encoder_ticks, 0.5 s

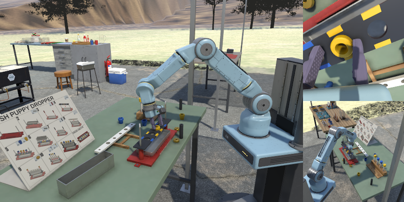R joints 6 42 3 87 -10 72 20, 602 -7 98, -16 20 -97, 77 64 0, 47. Torso joints 514. Camera 798 1012 596, -17 -93 -33, -98 19 -2
2118,2528,2078,3043,1936,2865,2280,47,514

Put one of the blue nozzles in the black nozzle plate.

2144,2514,2085,2999,1881,2954,2194,49,514
